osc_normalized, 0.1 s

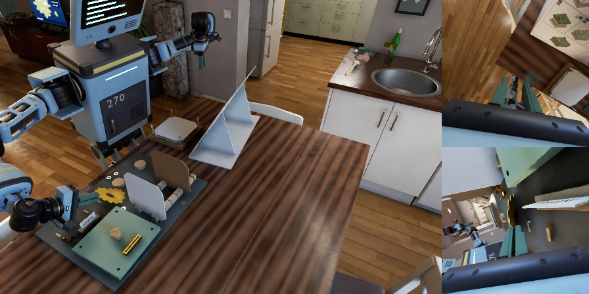R 427 -426 50, 1 89 -45, 1 -45 -89, 3. L 290 334 217, 1 -1 -100, 44 -90 1, 29. Base. Camera 1154 -691 780, -46 63 -63, 81 59 0

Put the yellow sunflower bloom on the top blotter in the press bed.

[0.001, -0.004, -0.002, 0.000, 0.000, 0.000, 1.00, 0.000, 0.000, 0.000, 0.000, 0.000, 0.000, 0.48, 0.000, 0.000, 0.000]
